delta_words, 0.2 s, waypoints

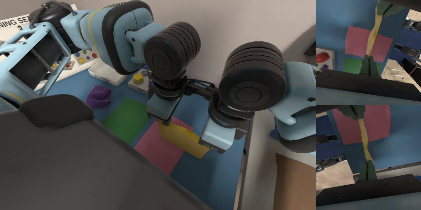R 125 331 144, 1 100 0, 47 0 88, 2. L 24 330 203, 0 100 -1, -48 0 -88, 2. Base. Head 36 52. Camera 483, 0 79 62, 100 0 0

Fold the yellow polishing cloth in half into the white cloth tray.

R left 21 up 1 away 11 tipaway 0 close 2 L left 21 up 1 away 11 tipaway 0 close 2 E500500
